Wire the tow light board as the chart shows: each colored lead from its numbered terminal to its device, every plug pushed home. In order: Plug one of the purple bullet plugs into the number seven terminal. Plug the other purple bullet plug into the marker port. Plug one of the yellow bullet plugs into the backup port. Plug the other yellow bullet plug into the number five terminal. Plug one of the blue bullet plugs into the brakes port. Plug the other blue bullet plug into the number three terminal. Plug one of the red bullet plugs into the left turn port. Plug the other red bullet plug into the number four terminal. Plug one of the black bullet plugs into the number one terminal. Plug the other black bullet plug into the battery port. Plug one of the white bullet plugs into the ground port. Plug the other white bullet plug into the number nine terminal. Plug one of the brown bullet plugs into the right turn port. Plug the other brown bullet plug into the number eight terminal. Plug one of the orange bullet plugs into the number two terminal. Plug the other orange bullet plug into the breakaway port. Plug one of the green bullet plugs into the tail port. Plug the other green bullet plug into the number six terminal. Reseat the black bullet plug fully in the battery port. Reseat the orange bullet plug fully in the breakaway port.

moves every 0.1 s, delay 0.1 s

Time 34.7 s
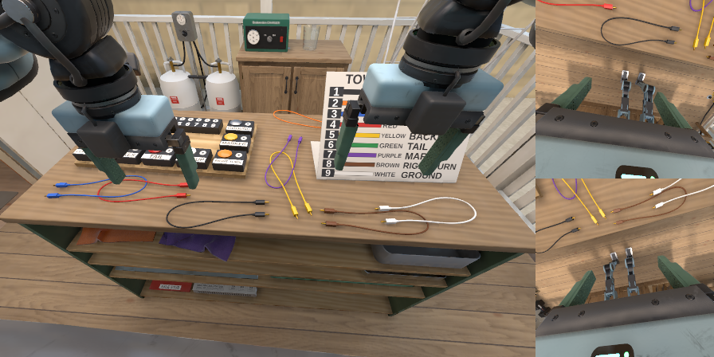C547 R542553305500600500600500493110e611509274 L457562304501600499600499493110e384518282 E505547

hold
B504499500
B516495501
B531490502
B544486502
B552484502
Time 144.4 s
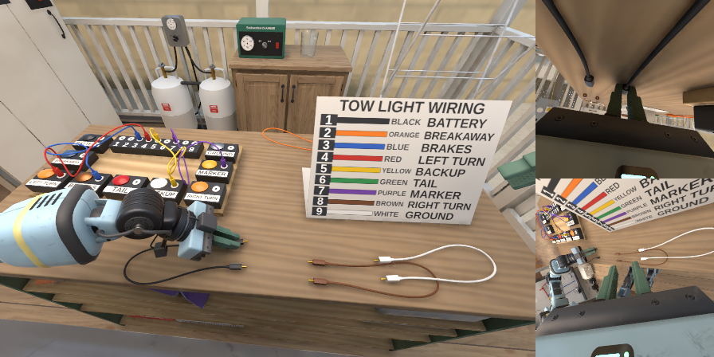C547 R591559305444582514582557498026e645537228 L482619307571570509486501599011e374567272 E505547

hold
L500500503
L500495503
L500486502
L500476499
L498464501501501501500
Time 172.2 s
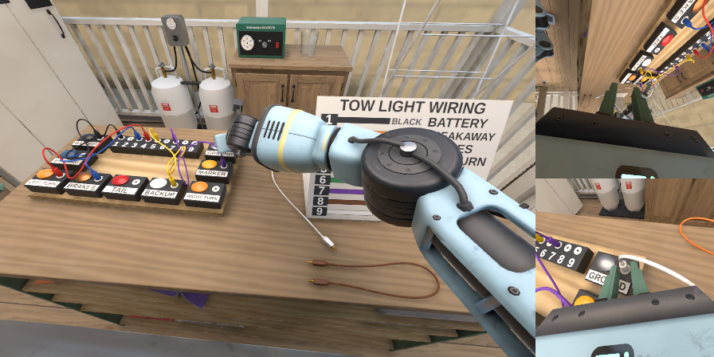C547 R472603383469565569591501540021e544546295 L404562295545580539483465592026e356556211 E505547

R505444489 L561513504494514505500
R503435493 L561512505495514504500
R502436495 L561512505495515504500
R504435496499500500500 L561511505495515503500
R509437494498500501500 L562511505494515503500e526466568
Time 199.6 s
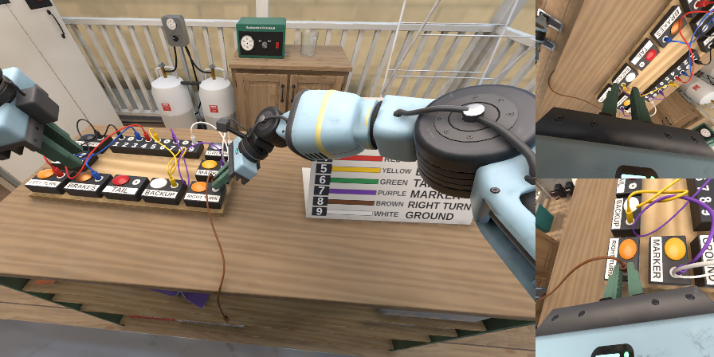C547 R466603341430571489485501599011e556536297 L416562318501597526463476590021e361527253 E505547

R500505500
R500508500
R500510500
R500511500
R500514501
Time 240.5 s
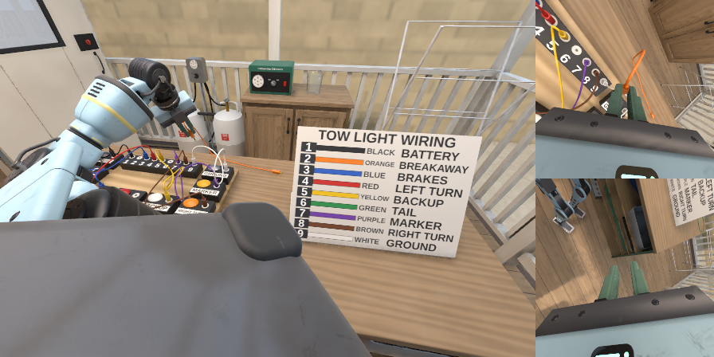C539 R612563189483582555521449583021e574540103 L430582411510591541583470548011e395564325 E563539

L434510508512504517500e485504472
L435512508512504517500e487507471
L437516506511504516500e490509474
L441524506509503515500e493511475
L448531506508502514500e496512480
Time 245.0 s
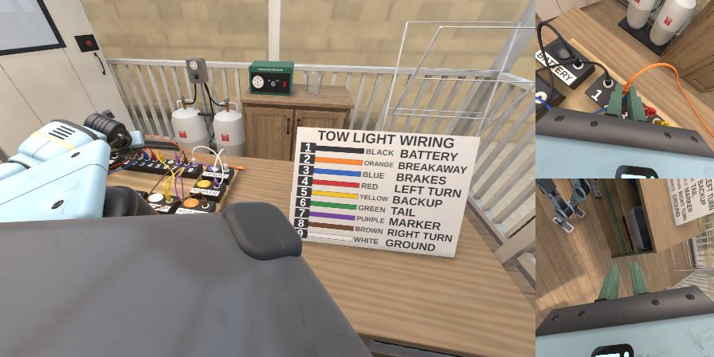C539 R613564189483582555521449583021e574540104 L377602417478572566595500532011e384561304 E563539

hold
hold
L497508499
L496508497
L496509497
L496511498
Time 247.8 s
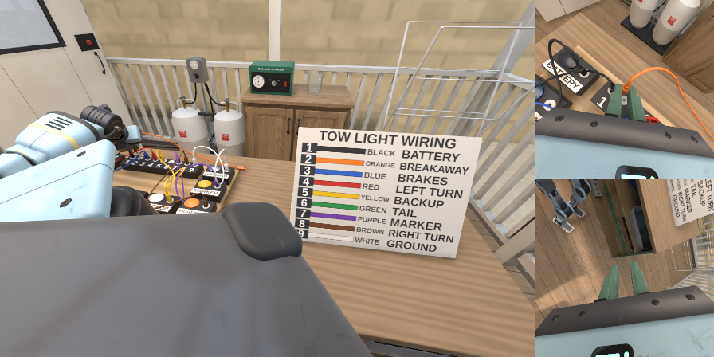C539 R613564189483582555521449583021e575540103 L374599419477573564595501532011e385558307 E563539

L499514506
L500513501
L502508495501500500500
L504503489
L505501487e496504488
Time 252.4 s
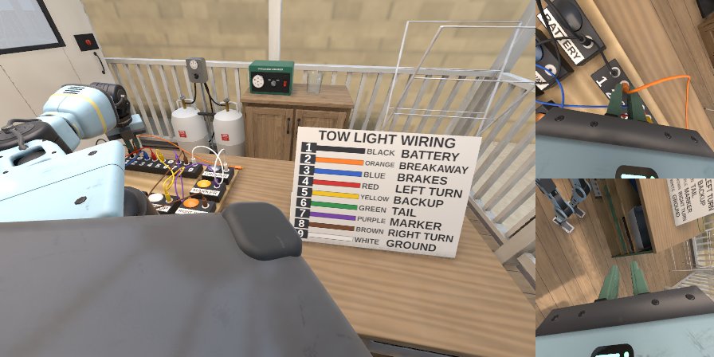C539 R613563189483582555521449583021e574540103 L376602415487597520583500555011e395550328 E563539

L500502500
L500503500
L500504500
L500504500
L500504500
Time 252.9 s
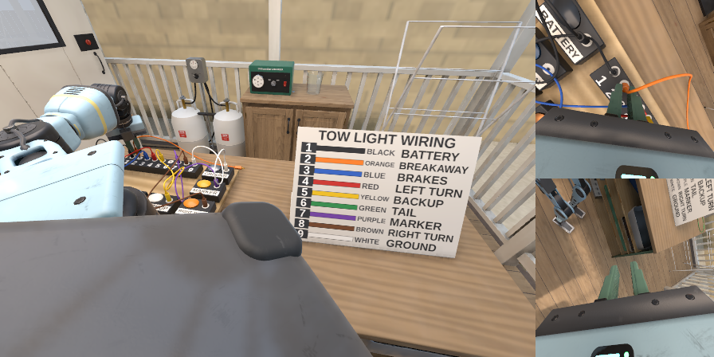C539 R613563189483582555521449583021e574540103 L376603415487597520583500555011e395551328 E563539

hold
hold
L500502500
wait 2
L500505500
L500508500
L500510500
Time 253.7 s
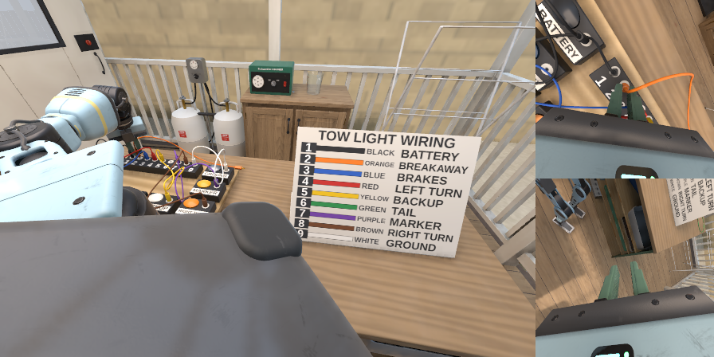C539 R613564189483582555521449583021e574540103 L376604415487597520583500555010e395551329 E563539

L500511500
L500514500
L500516500
hold
hold
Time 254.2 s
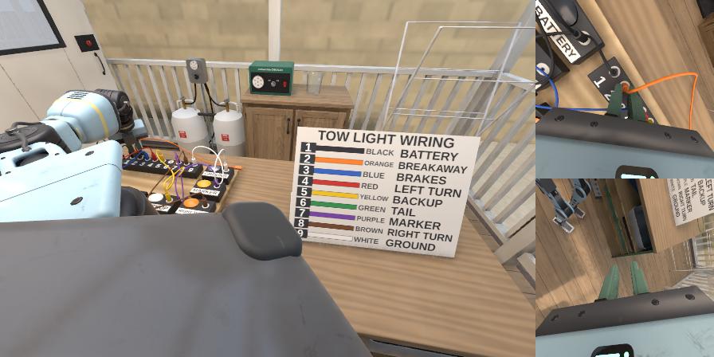C539 R613564189483582555521449583021e574540104 L376606416486597521583500555011e395552329 E563539

L499505501
L499500501
L500499501
hold
hold
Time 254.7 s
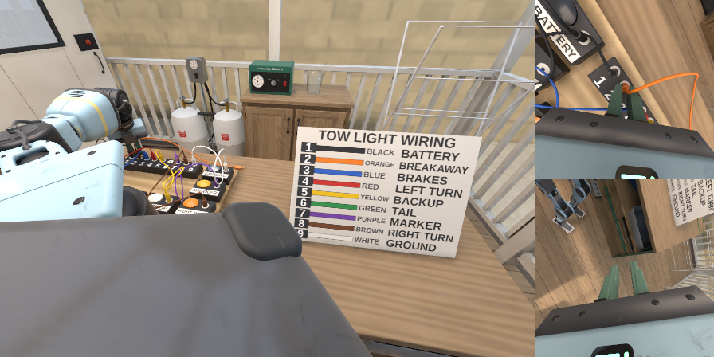C539 R613563189483582555521449583021e574540103 L376606415487597519583500555010e396551328 E563539

hold
L500499500500500500510
hold
hold
hold
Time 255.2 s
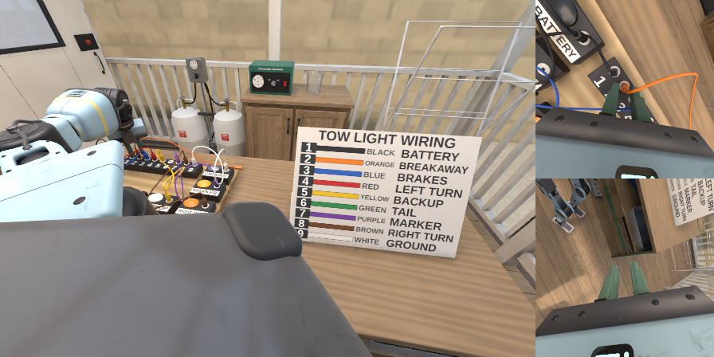C539 R613563189483582555521449583021e574540103 L376606415487597519583500555020e396551329 E563539

L500497500
L501484498e498498497
L504469495
L511457495499498497500
L520452497498496494500
L541464500496492488500e508490510
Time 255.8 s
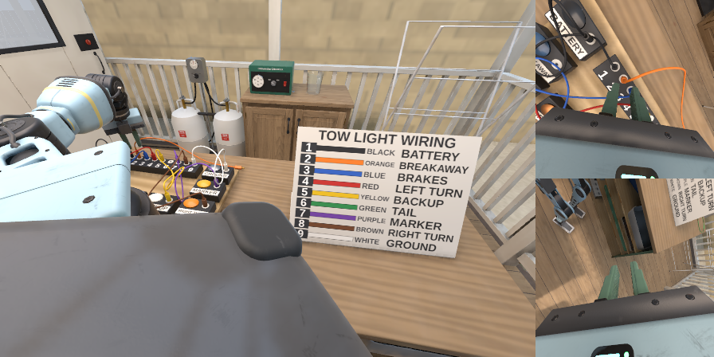C539 R613563189483582555521449583021e575540103 L379594414489598519583499556020e394547327 E563539

L559480502494487483505e512500514
L568490503492485481500e515504517
L569494502491485481500e516506519
L569496501490485481500e516507517
L569497501488486482500e518506516
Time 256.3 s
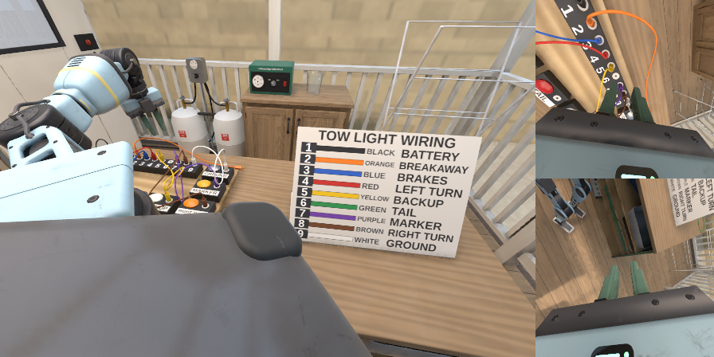C539 R613564189483582554521449583021e574540103 L408583415514599509565484574025e400546335 E563539

L569500501487486482500e518505516
L568504502487486482500e517506515
L566510501486486483500
L564517501485488485500
L557528502486489487500
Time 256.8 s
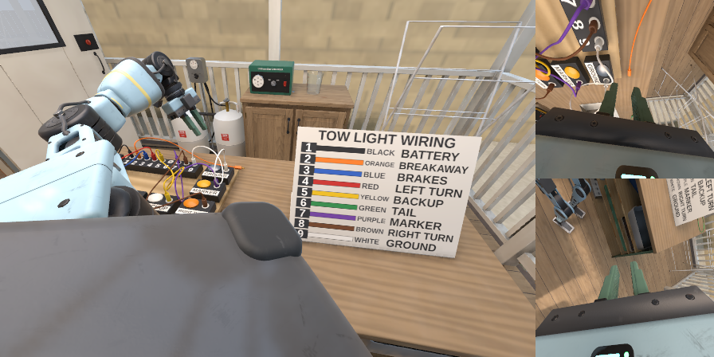C539 R613563189483582555521449583021e574540103 L445585416545589495538486592025e410549343 E563539

L550538502488491488500
L537549501491493491500
L525555501493495494500
L512549501497497497500
L504537502500498499500
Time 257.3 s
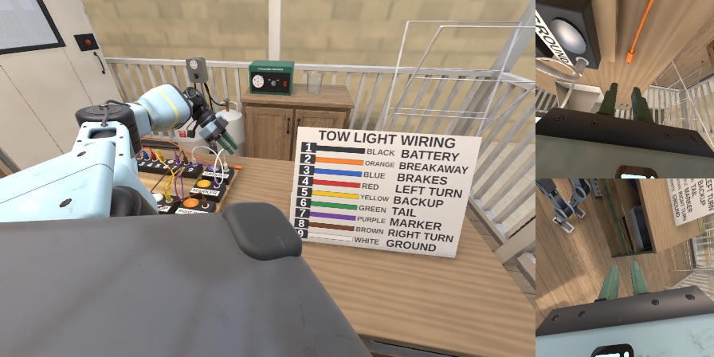C539 R613563189483582555521449583021e574540103 L469606416562577486522500598025e419550350 E563539

L500520501
L499507500500500500500
hold
hold
hold
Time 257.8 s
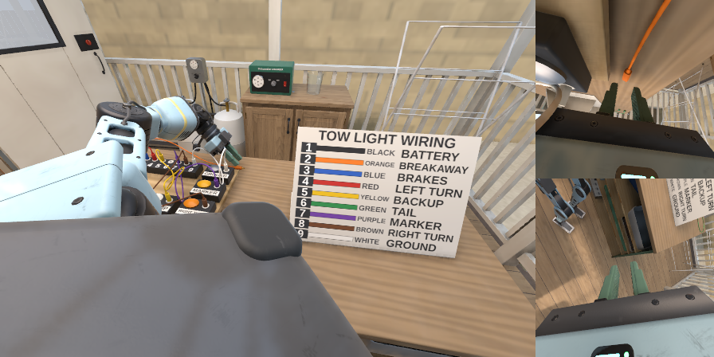C539 R613563189483582555521449583021e574540103 L470616417563576486521501598025e423550352 E563539

hold
L497502500500498500500
L495506500501497500500
L495512501
L498515501
L500514501
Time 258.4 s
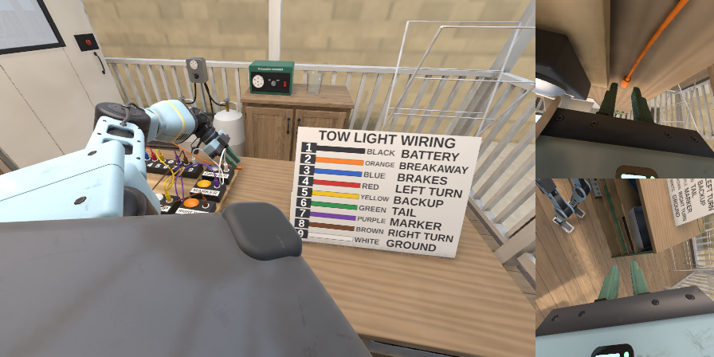C539 R613563189483582555521449583021e575540103 L468620417563577488518500598025e422550352 E563539

L501510500
hold
hold
hold
L500501500500500500475
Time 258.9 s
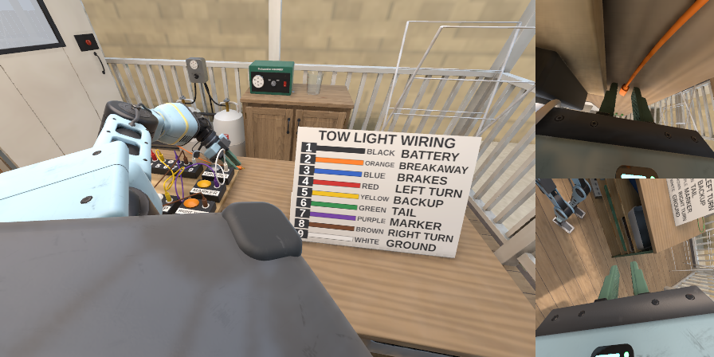C539 R613564189483582555521449583021e574540103 L468623417563576488518500598025e425550353 E563539

hold
hold
hold
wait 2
L500498500
L500493500
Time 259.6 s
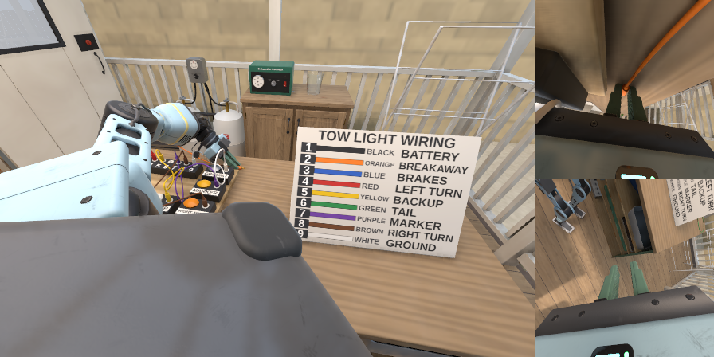C539 R613564189483582555521449583021e574540103 L468623417563576488518500598012e425550353 E563539

L501484500
L500476499
L497465499500500501500
L492456498500500503500
L481452496501500506500
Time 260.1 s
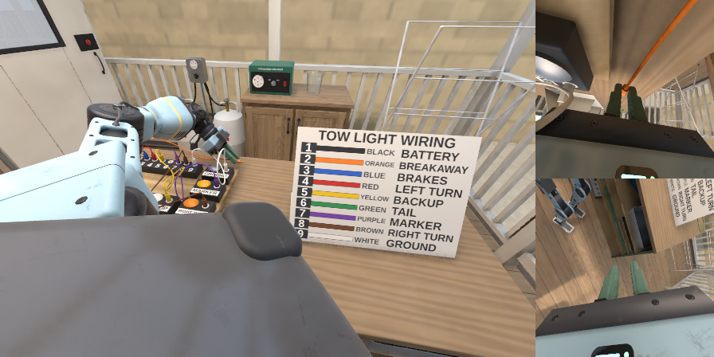C539 R613563189483582555521449583021e574540103 L468612417563577489518500598012e419550350 E563539

L469451494502500511500
L456457493503500516500
L447466492503501519500
L440477491504501522500
L436484490504500524500e482492483
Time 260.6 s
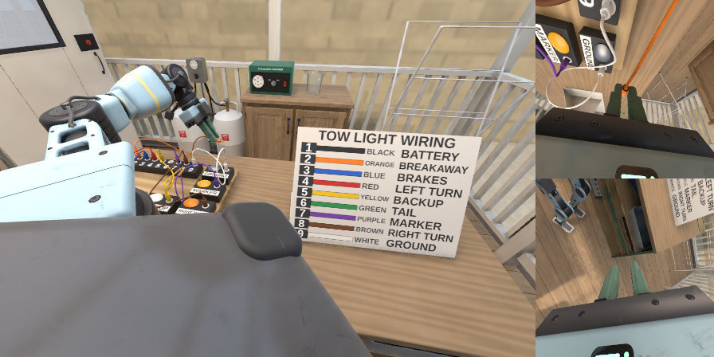C539 R613563189483582555521449583021e574540103 L450589414544590492518500598012e409546343 E563539

L433489489505500525500e481492482
L431494489505500525500e481489481
L431498489504500525500e482487479
L431500489504500525500e482487477
L431501490505500525500e483487477
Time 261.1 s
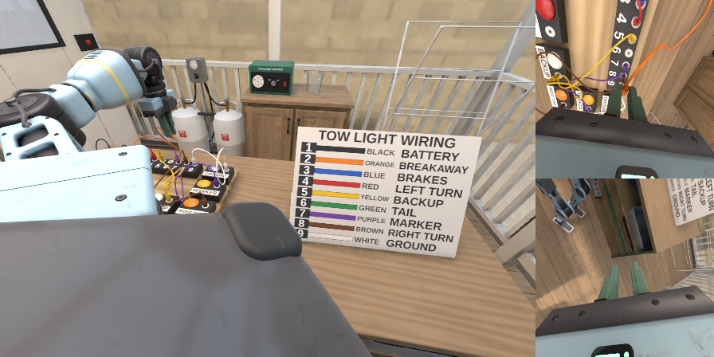C539 R613563189483582555521449583021e574540103 L414582408500600500518499598012e399540333 E563539

L431503490505500526500e484487476
L431506489505500526500e486488478
L432507489505500525500e487491478
L433511490505500524500e489494480
L436516490505500523500e491498484
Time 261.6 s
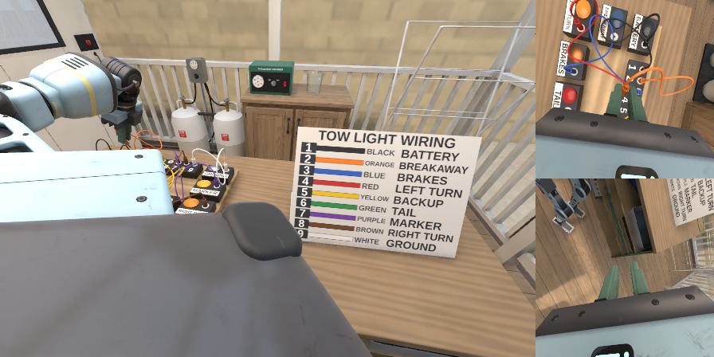C539 R613564189483582555521449583021e574540103 L377584401455589509519500598012e391534320 E563539

L442526491504500522500e494503490
L452534492504500519500e497508497
L470536495503500512500e499512502
L487531498501500505500e501513505
L497518500
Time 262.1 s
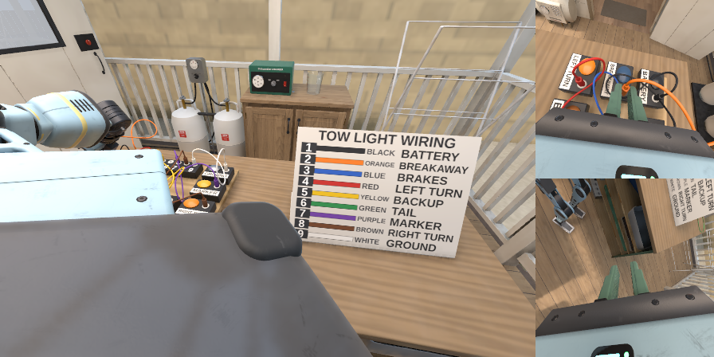C539 R613564189483582555521449583021e575540103 L349597397427567514519500598012e388536316 E563539

L500507500500500500500
hold
hold
L500500500
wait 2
L498499500
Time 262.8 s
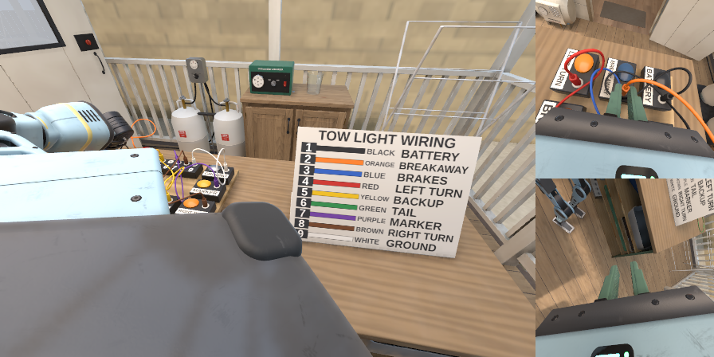C539 R613563189483582555521449583021e574540103 L348602397426566514519500598012e388538317 E563539

L496498500500500501500
L495498501
L496500501
hold
L500502500
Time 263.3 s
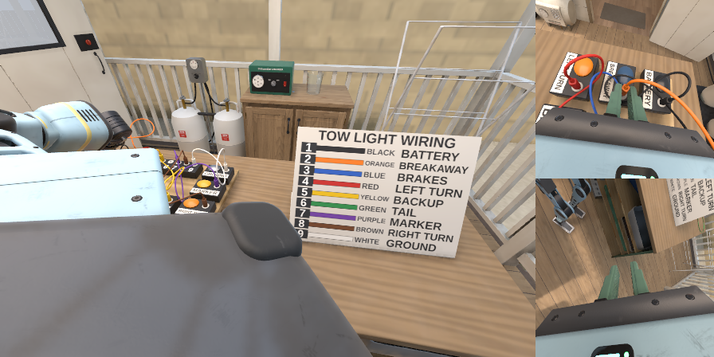C539 R613563189483582555521449583021e574540103 L347602397426565514519500598012e389538317 E563539

L500503500
L500504500
L500505500
L500504500
L500503500
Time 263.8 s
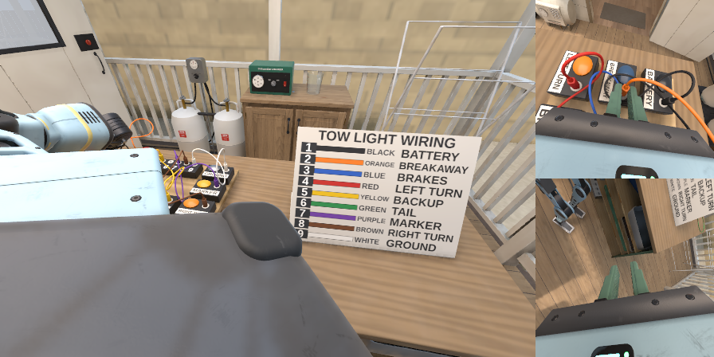C539 R613563189483582555521449583021e574540103 L346603397425565514519500598012e389539318 E563539

hold
hold
L500505500
L500508500
L500509500
L501511500
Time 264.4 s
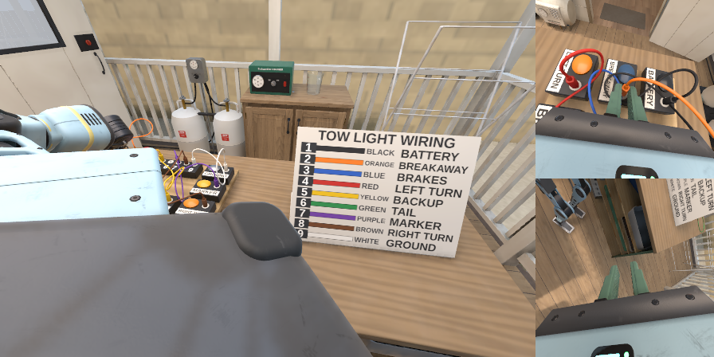C539 R613564189483582555521449583021e574540103 L346604397425565515519500598012e389539318 E563539

L500514501
L500515501
hold
L500514501
Le499507498
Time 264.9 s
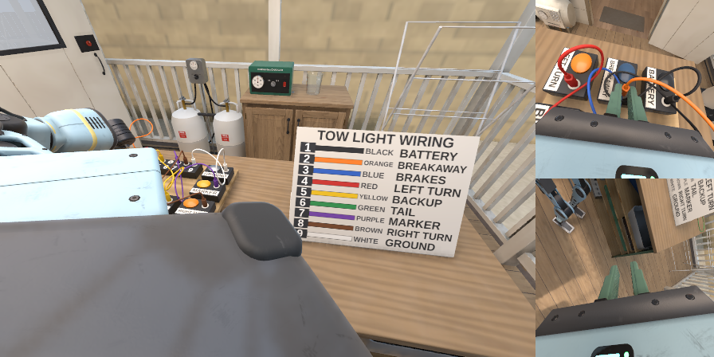C539 R613564189483582555521449583021e574540104 L346606397424563515519500598012e389540320 E563539

hold
hold
L500506500
L500501500
L500500500
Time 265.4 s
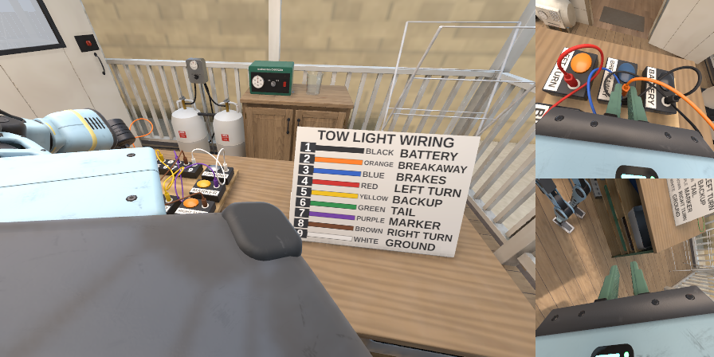C539 R613564189483582555521449583021e574540104 L346606397424563515519500598012e389540319 E563539

hold
hold
L500500500501500499510
L500500500501500499509
hold
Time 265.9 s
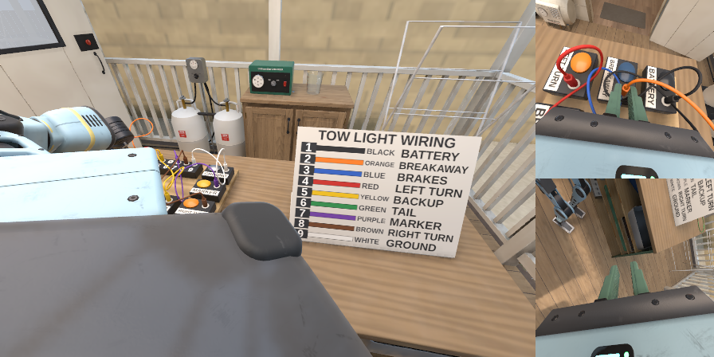C539 R613563189483582555521449583021e574540103 L347606397426565515519500598020e389540318 E563539

hold
L506493499
L517483496
L525469494e497485492
L530456493e497481489
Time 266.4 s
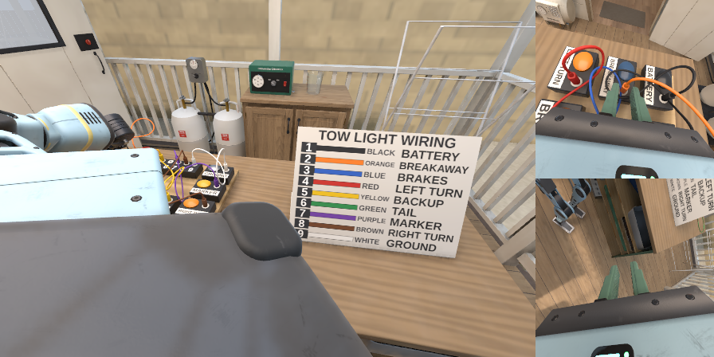C539 R613563189483582555521449583021e575540103 L350602396426566515519499598021e388537317 E563539

L529447494499500499500e498479490
L526445497499500496500e500480492
L533454501500499491505e502486498
L549470505500500485500e503496504
L562483507500500480500e504504511
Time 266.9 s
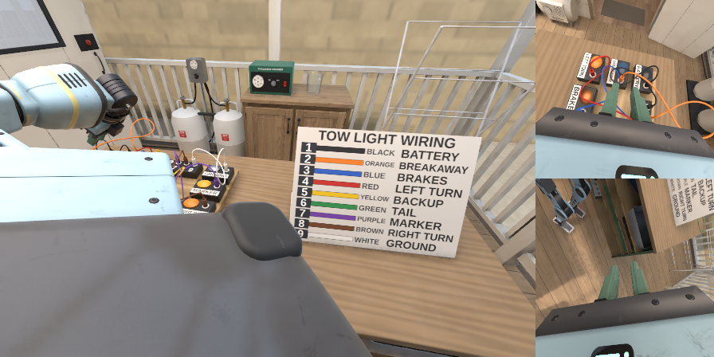C539 R613564189483582554521449583021e574540103 L366577394430570515519498598026e388528312 E563539

L567491507500500478500e506508515
L569496507500500478500e507511517
L570498506500499478500e509513520
L570499506500499478500e511505520
L569500507499499478500e512501519
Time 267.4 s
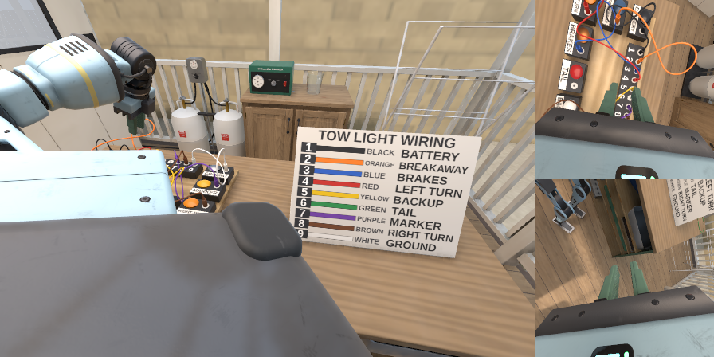C539 R613563189483582555521449583021e574540103 L401572398462591516517490598026e391532320 E563539

L569501506499499477500e512507520
L569501506499499478500e513512521
L570500506498500478500e515514522
L569500506498500479500e516513521
L569499506498499480500e517511520
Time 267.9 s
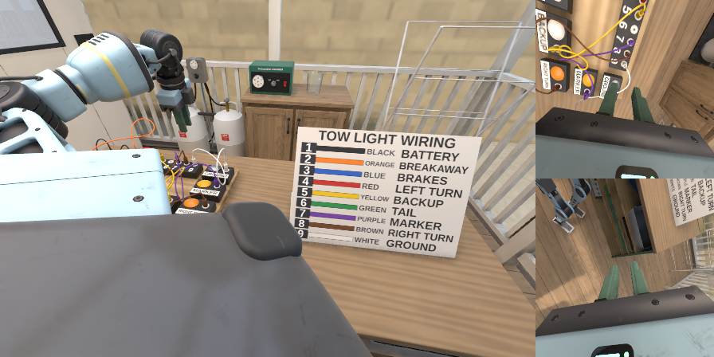C539 R613564189483582555521449583021e575540103 L438573402500599514510486599026e398536331 E563539

L569499506498499481500e520510522
L568498506498500481500e520509520
L568499506498500481500e520508518
L567499506497499482500
L567497506497499482500
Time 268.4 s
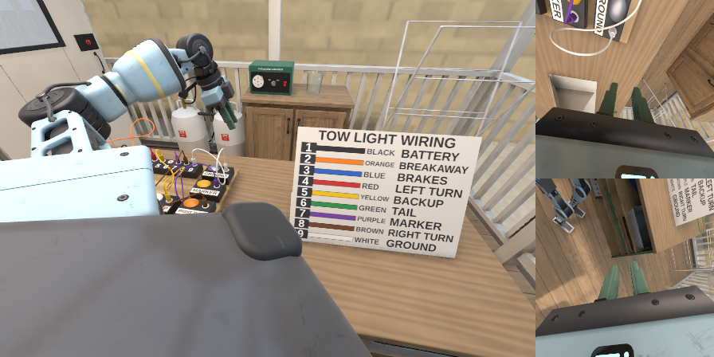C539 R613563189483582554521449583021e574540103 L475572406535593510504487599026e408541342 E563539

L568497506497500482500
L567498506498500483500
L567498506498500483500
L566497506497500484500
L567497506497500484500
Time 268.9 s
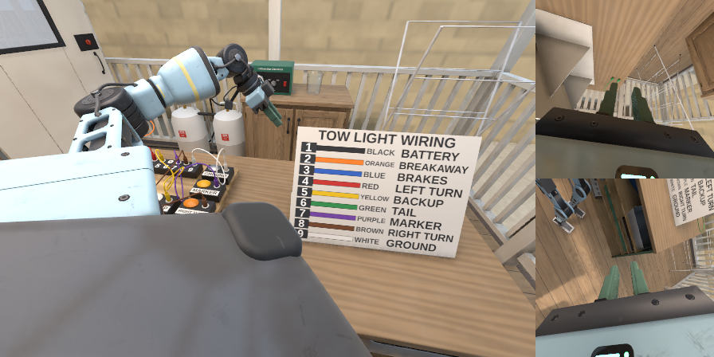C539 R613563189483582555521449583021e574540103 L511571409563578506500492600026e423543352 E563539

L567497506497500484500
L566497506497500485500
L565497507498500485500e545504512
L558498506498500487500e542504508
L545497505499500490500
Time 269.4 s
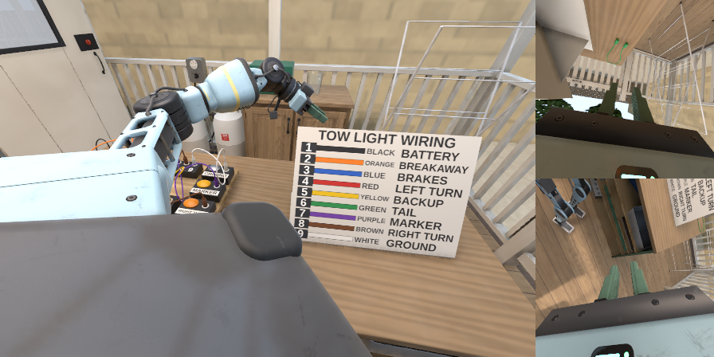C539 R613563189483582555521449583021e574540103 L547570413582557501499498600026e445547360 E563539

L528500503499500494500
L511499501
hold
hold
hold
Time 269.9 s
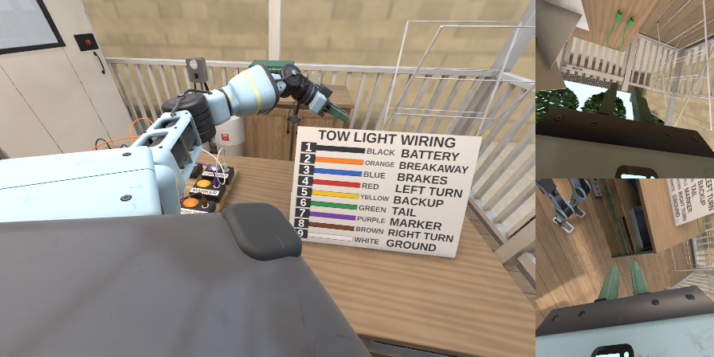C539 R613563189483582555521449583021e574540103 L560569414587549500499500600026e456548362 E563539

R500503500 L501504500
R500509500500500501500e502511501 L501511501e502514501
R501517501e504523502 L500519500e502526502
R501524501e505530502 L500526500499500501500e501531502
R500525500500500500500e503531500 L500525501e500531502
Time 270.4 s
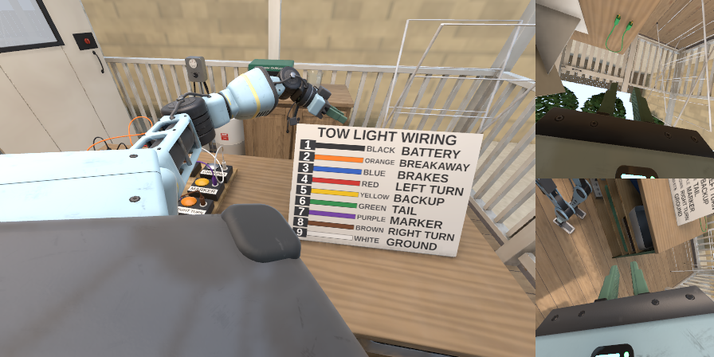C539 R611564188482582554521449584021e574542103 L559571413587549500499500600026e455551361 E563539

R499528499e502531500 L500528500e500533501
R499523500e502528500 L500523500e499529501
R500519500e502525500 L500519500e499526501
R500520500e502525500 L500519500e500526501
R500522500e501525500 L500520500e500526501
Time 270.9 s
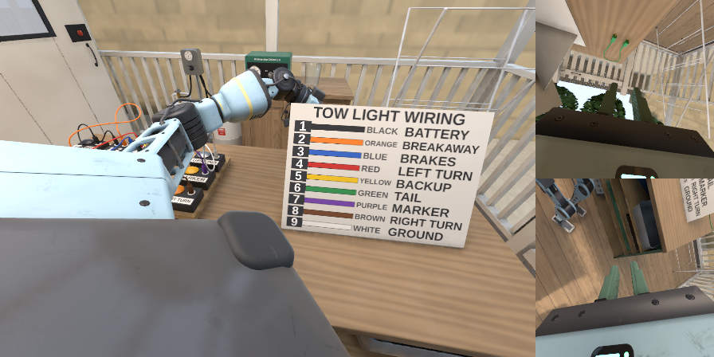C539 R607564186482582554521449584021e570544100 L555571411587549500499501600026e450553360 E563539

R500523500e501525500 L500522500e500527501
R500522500e501525500 L500522500e499527500
R500521500e500525500 L500521500e499527500
R500518500e501524500 L500517500501500499500e500526500
R500513500501500499500e502522501 L500512500e500522500
